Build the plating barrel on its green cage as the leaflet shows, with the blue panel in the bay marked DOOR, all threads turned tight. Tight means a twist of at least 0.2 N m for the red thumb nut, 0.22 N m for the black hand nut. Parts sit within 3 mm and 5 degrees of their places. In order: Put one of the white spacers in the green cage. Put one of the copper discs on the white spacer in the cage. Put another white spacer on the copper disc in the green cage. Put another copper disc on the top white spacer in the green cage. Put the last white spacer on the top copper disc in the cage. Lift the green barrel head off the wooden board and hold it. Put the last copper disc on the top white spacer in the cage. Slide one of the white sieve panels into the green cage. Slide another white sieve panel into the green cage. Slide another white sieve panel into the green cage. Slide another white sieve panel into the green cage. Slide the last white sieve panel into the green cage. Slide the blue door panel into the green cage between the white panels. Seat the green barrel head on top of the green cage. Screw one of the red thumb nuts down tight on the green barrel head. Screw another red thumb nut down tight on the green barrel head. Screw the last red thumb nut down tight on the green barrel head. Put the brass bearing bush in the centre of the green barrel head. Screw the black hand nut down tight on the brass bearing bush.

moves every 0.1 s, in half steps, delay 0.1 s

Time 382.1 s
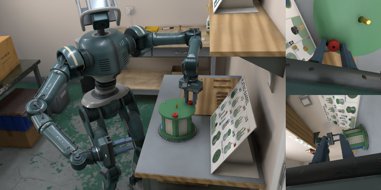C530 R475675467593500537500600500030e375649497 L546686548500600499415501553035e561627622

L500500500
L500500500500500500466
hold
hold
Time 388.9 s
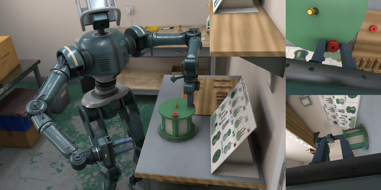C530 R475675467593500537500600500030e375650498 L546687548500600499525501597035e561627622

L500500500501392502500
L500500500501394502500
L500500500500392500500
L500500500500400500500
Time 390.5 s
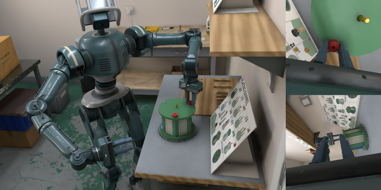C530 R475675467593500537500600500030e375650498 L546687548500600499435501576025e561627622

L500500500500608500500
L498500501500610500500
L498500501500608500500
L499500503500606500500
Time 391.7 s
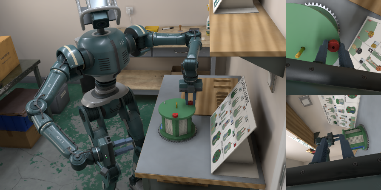C530 R475676467593500537500600501030e375649498 L546687548500600499598500481025e561628622

L502500504500608500500e500496504
L502500504500606500500
L502500504500606500500
L503500503500608500500
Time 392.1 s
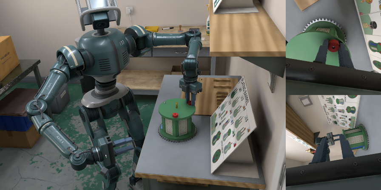C530 R475676467593500537500600501030e375650498 L546687548500600499553499415025e561628622

L503500503500608500500
L503500501499608498500
Re498500501 L503500501499608498500e501494502
L503500501498606501500
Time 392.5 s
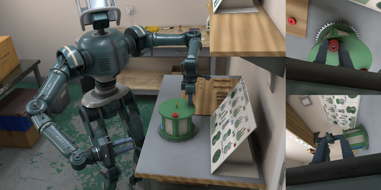C530 R475675467593500537500600500030e375650498 L546687548500600499473499404025e561629622

L503500501498606501500
L503500501500608500500
L503500501499610498500
L502500499497602499500
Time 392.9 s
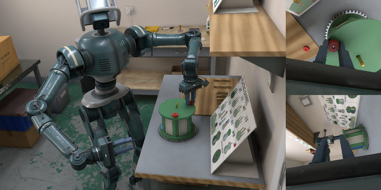C530 R475675467593500537500600500030e375650498 L546687548500600499412499453025e561629622

L502500499500562500500
L502500499500522500500
hold
hold
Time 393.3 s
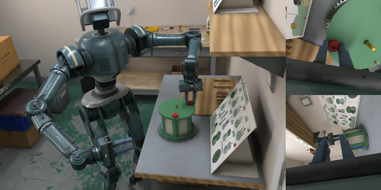C530 R475675467593500537500600500030e375650498 L546687548500600499400500501025e561629622

L500500500500498500510
hold
L500500500
hold
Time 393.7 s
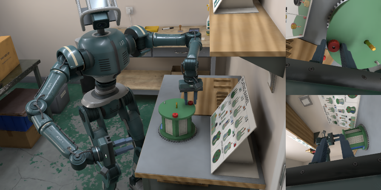C530 R475675467593500537500600500030e375650498 L546687548500600499400500500035e561629622

L500500500500492500500
L500500500500454500500e499494498
L500500500500414500500
L500500500500398500500
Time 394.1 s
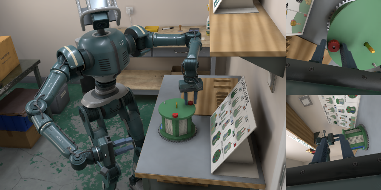C530 R475675467593500537500600500030e375650498 L546687548500600499401500485035e561629622

L500500500500392500500
L500500500500392500500
L500500500500392500500e499494498
L500500500500392500500
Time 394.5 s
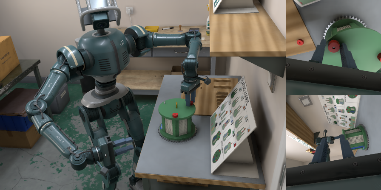C530 R475675467593500537500600500030e375650498 L546687548500600499442499419035e561629622

L500498500500392500500
L500500500500392500500
L500500500500392500500
L500500500500392500500e500496500
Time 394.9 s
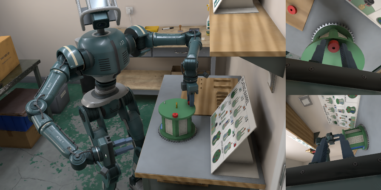C530 R475675467593500537500600500030e375650498 L546687548500600499530499405035e561628622

L500500500500392500500
L500500500500392500500
L500500500500392500500
Re499500498 L500500500500392500500e501496502
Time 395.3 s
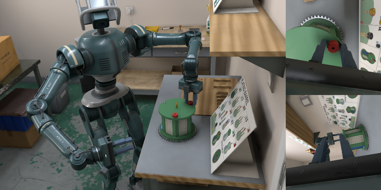C530 R475675467593500537500600500030e375649498 L546687548500600499586499448035e561628622

L500500500500392500500
L500500500500392500500
L500500500500392500500
L500500500500394500500
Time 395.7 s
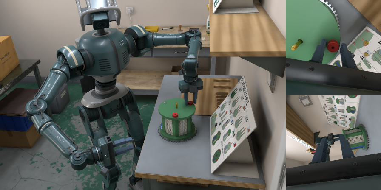C530 R475675467593500537500600501030e375649497 L546687548500600499596500528035e561628622

L500500500500392500500e500494500
Re497508503 L500500500500392500500
L500500500500392500500
L500500500500392500500e499496498
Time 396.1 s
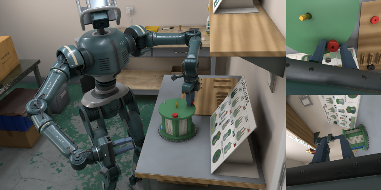C530 R475675467593500537500600500030e375650498 L546687548500600499545501589035e561627622

L500500500500392500500
L498500501500392500500
L500500500500394500500
L500500500501392502500
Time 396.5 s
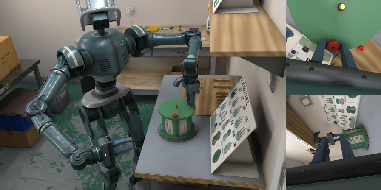C530 R475675467593500537500600500030e375650498 L546687548500600499465501594035e561627622

L500500500501398502500
L500500500500438500500e499492498
hold
L500500500500498500500
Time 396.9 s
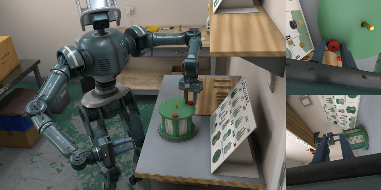C530 R475675467593500537500600500030e375650498 L546687548500600499414501550035e561626622

L500500500500500500465
hold
hold
hold
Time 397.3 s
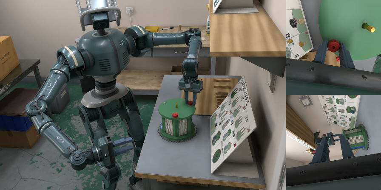C530 R475675467593500537500600500030e375650498 L546687548500600499413501550026e561626622

L500500500500508500500
L500500500500544500500
L500500500500584500500
L500500500500602500500
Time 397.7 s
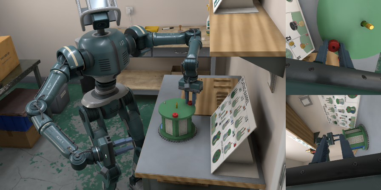C530 R475675467593500537500600500030e375650498 L546687548500600499421501562025e561627622

L500500500500604500500
L500500500500604500500
L498500501500604500500
L498500501500606500500e500498500
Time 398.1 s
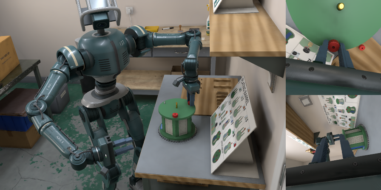C530 R475675467593500537500600500030e375650498 L546687548500600499488501599025e561628622

L499500503500606500500
L499500503500604500500
L499500503500604500500
L499500503498606501500
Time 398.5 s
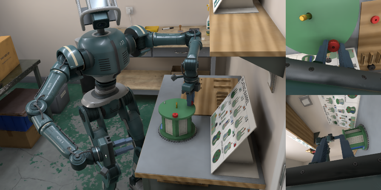C530 R475676467593500537500600500030e375650498 L546687548500600499563500578025e561628622

Re498500501 L499500503498604501500e502496504
L499500503500606500500
L502500504500604500500
L502500504500606500500
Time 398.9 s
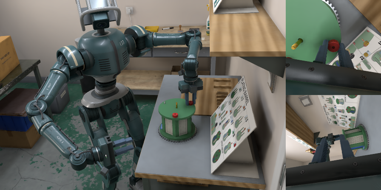C530 R475676467593500537500600500030e375650498 L546687548500600499600500510025e561628622

L502500504500604500500
L502500504500604500500
L500500500500604500500
L500500500500606500500e499496498
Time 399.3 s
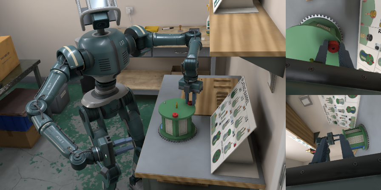C530 R475675467593500537500600500030e375650498 L546687548500600499577500436025e561628622

L497500499500608500500
L497500499500608500500
L498500501500608500500
L498500501500606500500
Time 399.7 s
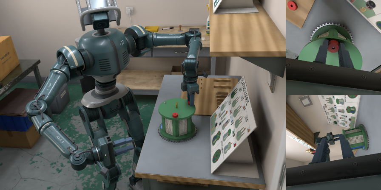C530 R475675467593500537500600500030e375650498 L546687548500600499508499400025e561628622

L499500503500606500500
L501500502500606500500e500498500
L501500502500602500510
L501500502500562500508
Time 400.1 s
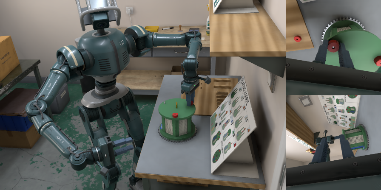C530 R475675467593500537500600500030e375650498 L546687548500600499434499425026e561629622

L501500502500522500500
hold
L499500498500494500500
L500500500500464500500
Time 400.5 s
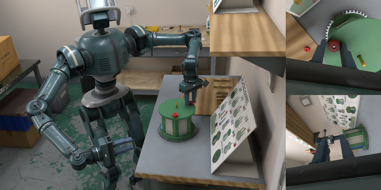C530 R475675467593500537500600500030e375650498 L546687548500600499416500446034e561629622

L500500500500432500500
Re499500498 L500500500500416500500e500494500
L500500500500416500500
L500500500500416500500
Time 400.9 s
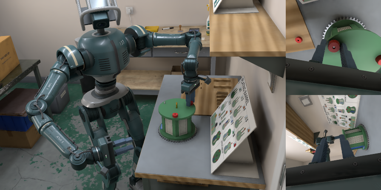C530 R475675467593500537500600500030e375650498 L546687548500600499447499415034e561628622

L500500500500416500500
L500500500500414500500
L500500500500420500500
L500500500500452500500
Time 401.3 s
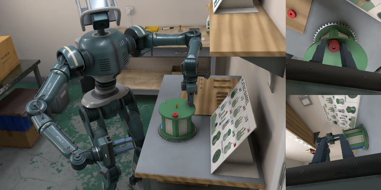C530 R475675467593500537500600500030e375650498 L546687548500600499509499400034e561628622

hold
hold
L500500500500500500500
hold
L500496500500500500513
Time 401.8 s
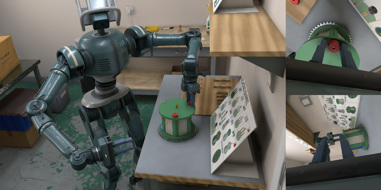C530 R475675467593500537500600500030e375650498 L546687548500600499530499405034e561629622

L502476504500498500500
L502456510500494500500
L501462523500482500500
L502476536500470500500e506486534
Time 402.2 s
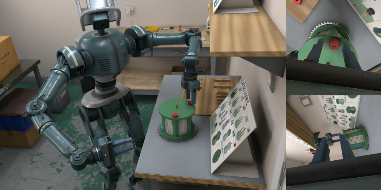C530 R475675467593500537500600500030e375650498 L546682549500600499532499405047e561627623

L505486542500466500500e506488539
L505492543500466500500e505494543
L504502546500464500500e504498546
L504514544500464500500e503502542
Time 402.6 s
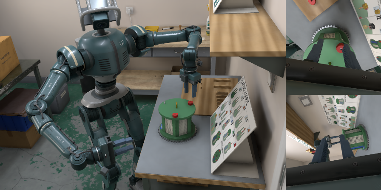C530 R475675467593500537500600500030e375650498 L547678559500600499557499418047e563624635

L504522540501466502500e502508540
L504528535501466502500e501512532
L504536535502464499500e501516532
L502542536500466500500
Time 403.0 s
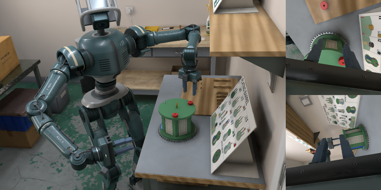C530 R475675467593500537500600500030e375650498 L548683567500600499575499434047e563626641

L503546538500466500500
L503546538500466500500
L503546538500464500500
L505546537500464500500
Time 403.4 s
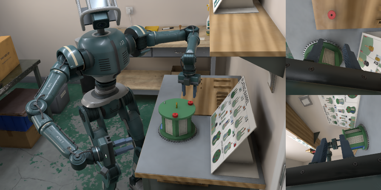C530 R475675467593500537500600500030e375650498 L549694576500600499591499460047e562631651

L505546537500466500500
L503546538500466500500
L503538533500472500500
L502530525500478500500
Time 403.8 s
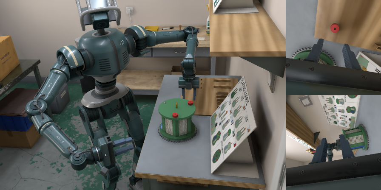C530 R475675467593500537500600500030e375650498 L550703583500600499598499482047e561633657

L501516513500486500500
hold
L500500500
hold
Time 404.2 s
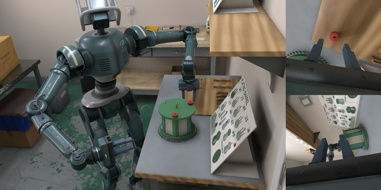C530 R475675467593500537500600500030e375650498 L550707587501600499600499493047e561634659

L500504500
L501522502
L503538503
L505542502
L503542501
